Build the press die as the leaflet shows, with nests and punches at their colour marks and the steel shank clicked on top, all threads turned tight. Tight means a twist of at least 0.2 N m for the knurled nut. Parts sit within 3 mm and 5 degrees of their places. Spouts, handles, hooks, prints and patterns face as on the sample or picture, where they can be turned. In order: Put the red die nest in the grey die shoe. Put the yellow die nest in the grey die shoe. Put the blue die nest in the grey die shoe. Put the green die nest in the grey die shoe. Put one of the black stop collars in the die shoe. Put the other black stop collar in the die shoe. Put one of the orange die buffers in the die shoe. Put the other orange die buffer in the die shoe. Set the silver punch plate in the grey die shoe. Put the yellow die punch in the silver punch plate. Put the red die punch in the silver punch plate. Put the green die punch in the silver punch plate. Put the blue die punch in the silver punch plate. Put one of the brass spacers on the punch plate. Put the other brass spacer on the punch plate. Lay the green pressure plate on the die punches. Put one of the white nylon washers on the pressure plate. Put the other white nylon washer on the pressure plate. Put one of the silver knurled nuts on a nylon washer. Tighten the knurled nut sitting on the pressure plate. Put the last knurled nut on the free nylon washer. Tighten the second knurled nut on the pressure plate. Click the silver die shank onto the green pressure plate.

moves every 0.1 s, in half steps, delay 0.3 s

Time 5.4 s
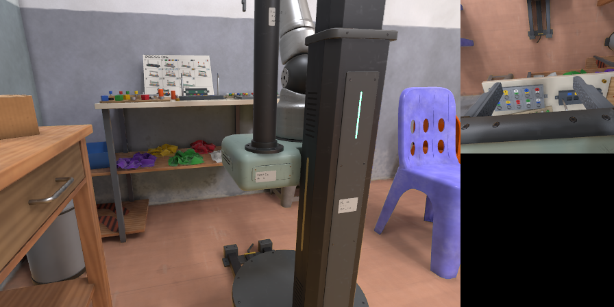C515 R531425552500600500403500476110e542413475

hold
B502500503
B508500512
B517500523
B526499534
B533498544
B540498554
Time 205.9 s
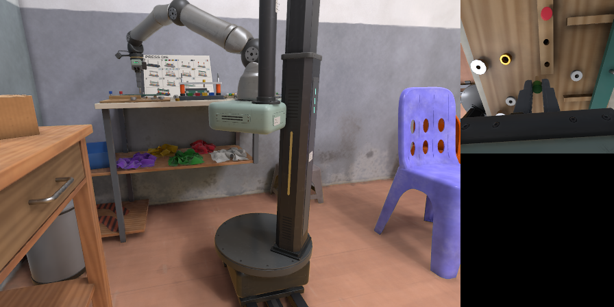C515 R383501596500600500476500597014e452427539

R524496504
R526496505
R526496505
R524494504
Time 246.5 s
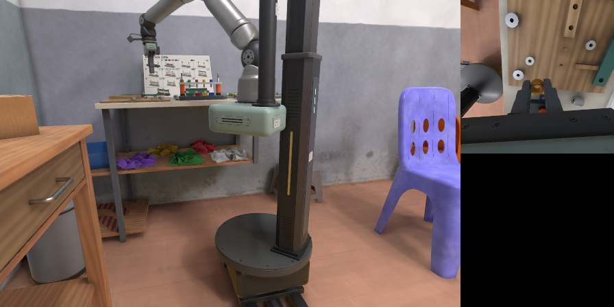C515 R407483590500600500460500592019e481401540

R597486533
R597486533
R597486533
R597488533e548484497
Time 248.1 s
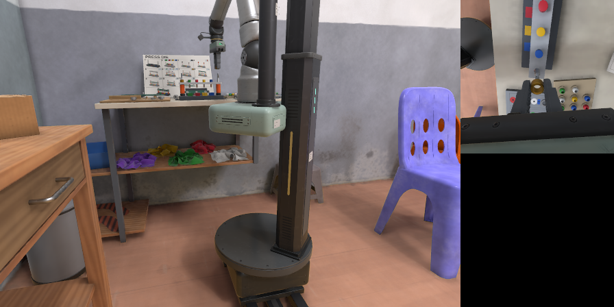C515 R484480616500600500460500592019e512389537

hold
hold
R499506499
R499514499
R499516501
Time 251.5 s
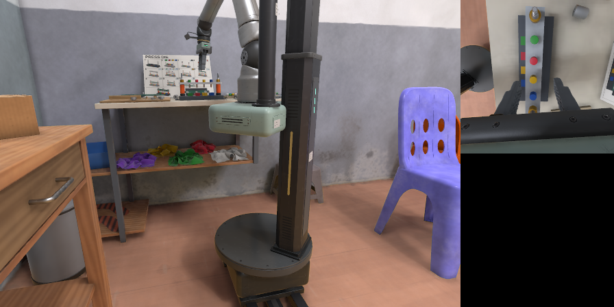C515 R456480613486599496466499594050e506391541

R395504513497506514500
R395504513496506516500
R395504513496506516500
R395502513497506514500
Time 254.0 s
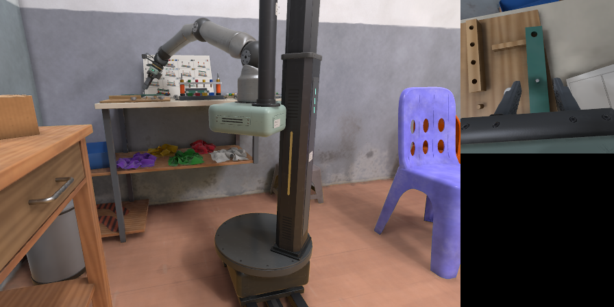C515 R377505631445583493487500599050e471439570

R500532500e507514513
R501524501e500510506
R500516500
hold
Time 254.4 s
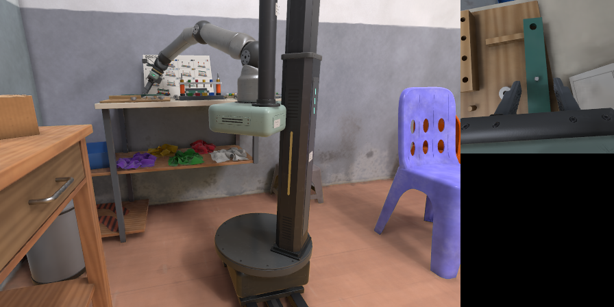C515 R377512631445583493487500599050e471442572

hold
R500500500500500500460
R500500500500500500460
R500500500500500500460
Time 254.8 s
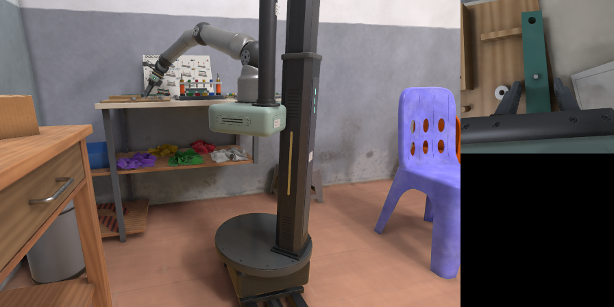C515 R377514631444583493487500599050e471443573

R501500499500500500490
R501500499500500500490
R500500500500500500490
hold
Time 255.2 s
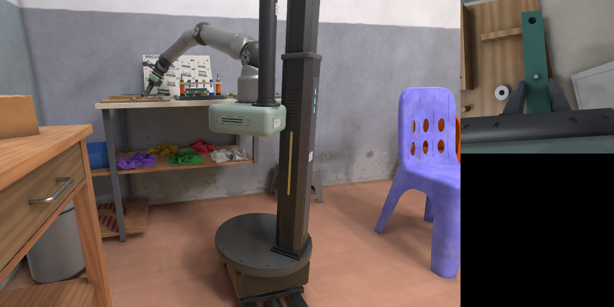C515 R377514631444583493487500599034e471443573

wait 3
R500490500
R503480500
R517464497500498500500
R537452491
R561446487499498501500
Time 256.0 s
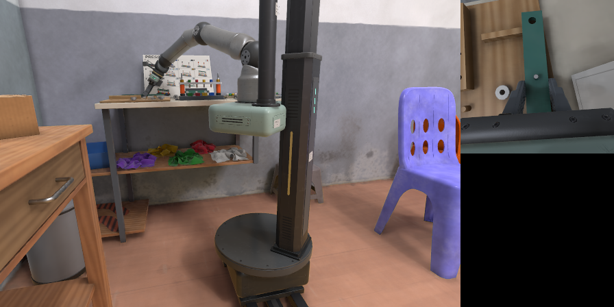C515 R377513631445583493487500599034e471442572

R579450482499496501500
R590456482
R593458479499496499500
R594460478
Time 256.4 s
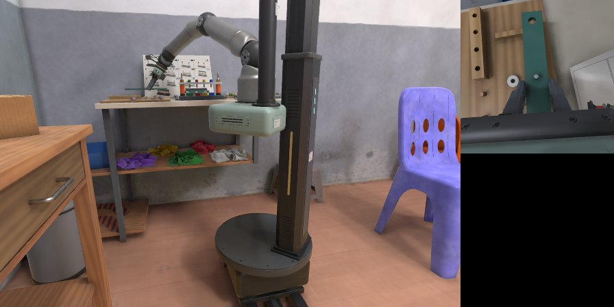C515 R387502628444583492485500599034e482426570

R596464479500496500500
R597466478500496500500
R597464478499496499500
R594464478
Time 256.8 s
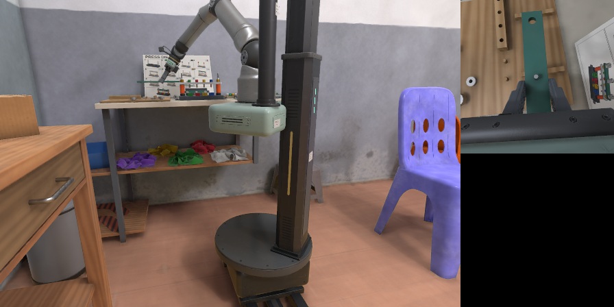C515 R408493623445583490483500599034e497410564

R596464479500496500500
R596466479
R597466478499496499500
R596470479499496499500e548470460
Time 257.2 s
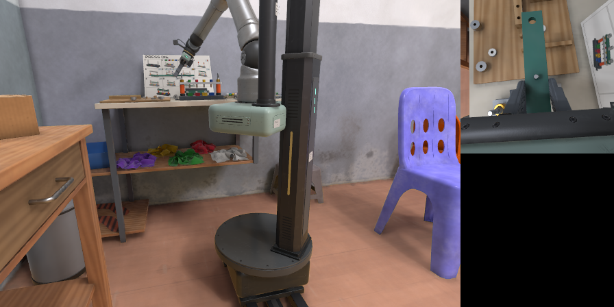C515 R429486618445583489481500598034e509399555

R595478481
R583490483499496501500
R565504485
R537514494
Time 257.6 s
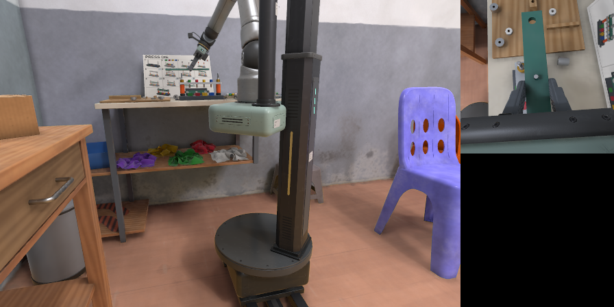C515 R451479614446583488478500598034e520392546

R511518497
R503512500
hold
hold
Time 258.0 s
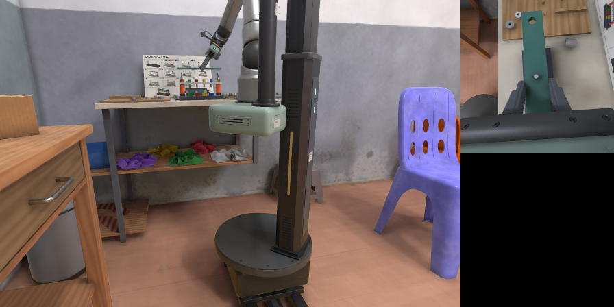C515 R462480611445583487476500597034e522391544

hold
R500506500
R499512499
R500514500
R500514500
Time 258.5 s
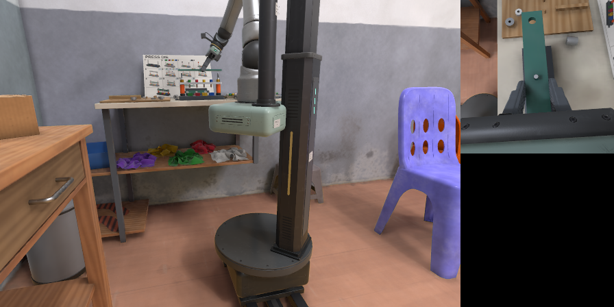C515 R462482611446583487476500597034e522391544

R500518500
R500520500
R500524500
R500526500
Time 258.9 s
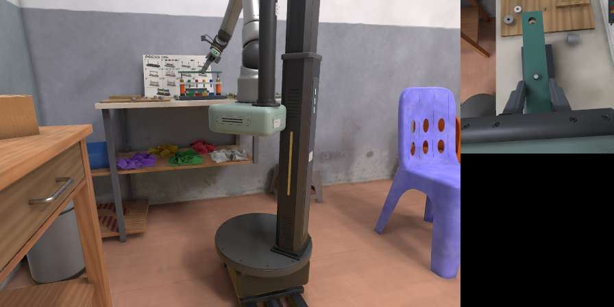C515 R462485611445583487476500597034e522392546

R500524500
R500518500
hold
hold
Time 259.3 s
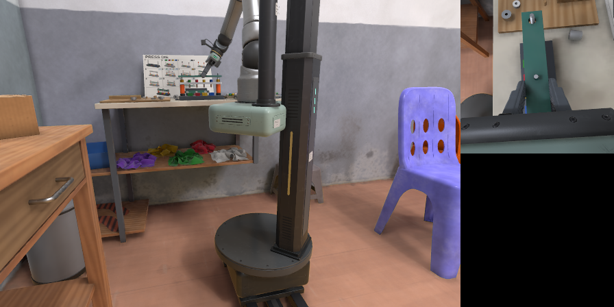C515 R462491611446583487476500597034e522393549

R500500500
hold
hold
R500502500500500500512
hold
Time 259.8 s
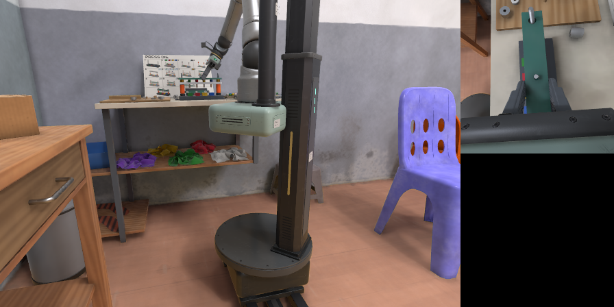C515 R462493611446583487476500597034e522393549

hold
hold
R500498500
R500490500
R500478500
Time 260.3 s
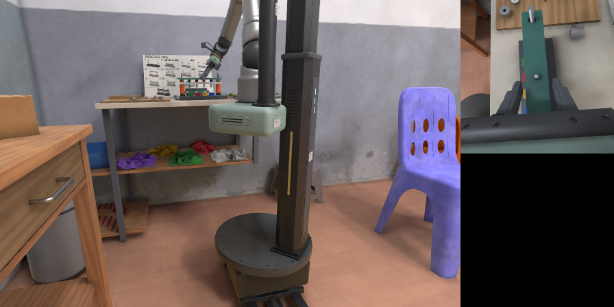C515 R462493611445583487476500597046e522394549

R497460500501500499500
R492446500
R467440502500500497500
R439444505501500496492
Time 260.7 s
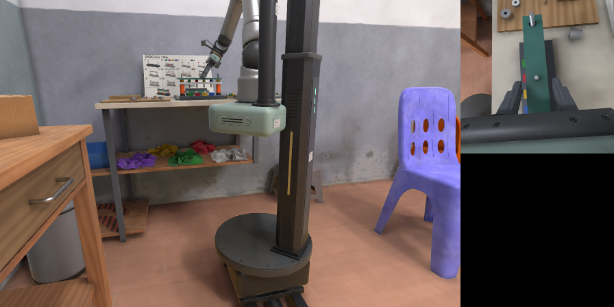C515 R462488611446583487476500597046e522392546

R417466505501500496500
R405492505501500496500
R401510507500500497500e462524536
R401518504500500497500e459530539
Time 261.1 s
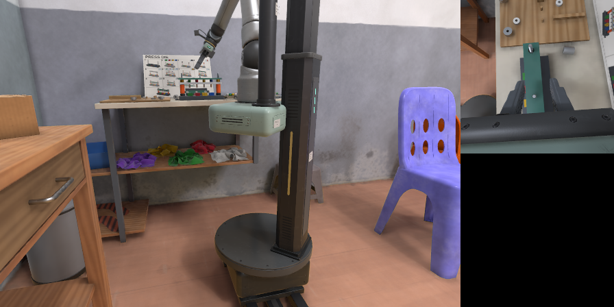C515 R450476612448585488476500597038e517391544

R404522507501500496500
R402524505501500496500
R402526505501500496500
R404526507503500497500
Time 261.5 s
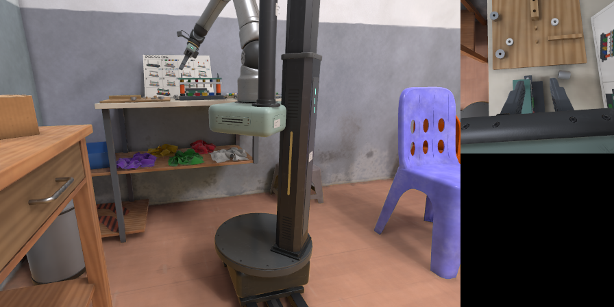C515 R428480613451586488476500597038e507398552

R402528505503500497500
R405530505501500496500
R408536505501500496500
R411542505
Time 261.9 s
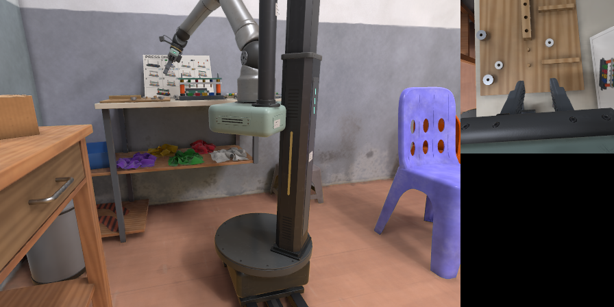C515 R406486615454588488476500597038e492407559

R419554505503500497500
R432564504501500496500
R453564502
R475558503501500499500
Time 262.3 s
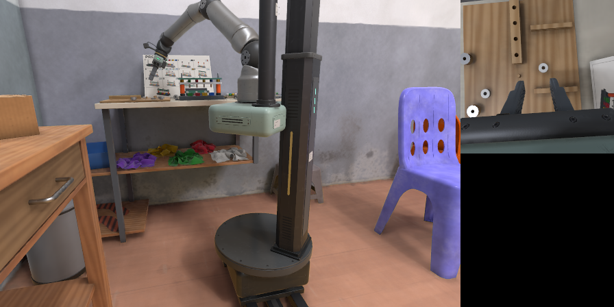C515 R386496616457590489476500597038e477422563

R489540503
R494524500
R500512500
hold
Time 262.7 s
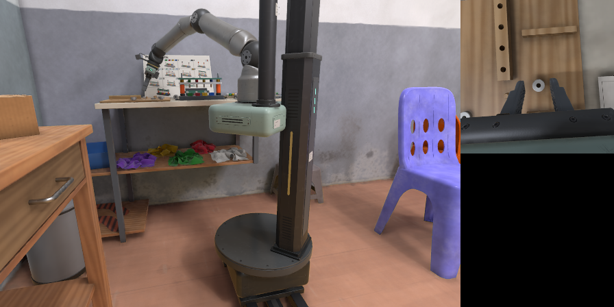C515 R379508616459590489475500597038e469432565

hold
hold
R500504500
R500510500501500499500
R500518500
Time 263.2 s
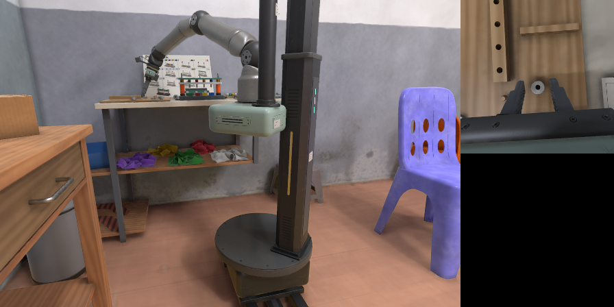C515 R379510616459590489476500597038e469433565

R501522499
R500520500
R500514500
hold
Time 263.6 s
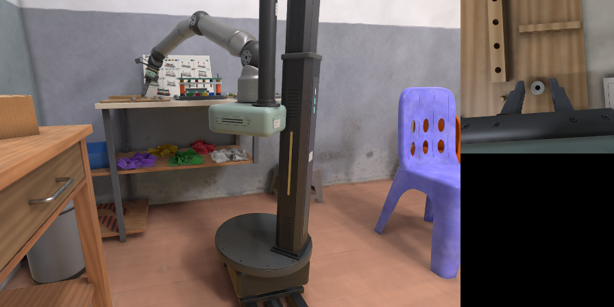C515 R379513616459591490476500597038e469434565

hold
R500500500500500500461
hold
hold
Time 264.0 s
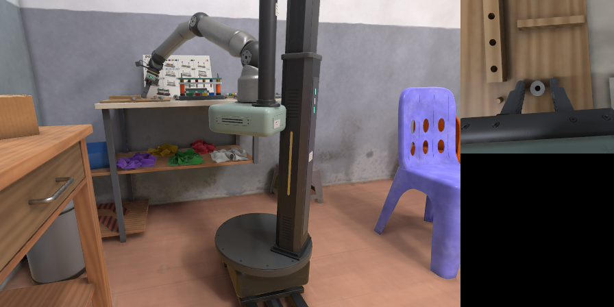C515 R379515616459591490476500597038e468434566

hold
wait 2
R500492500
R503480500
R513464498e517476500
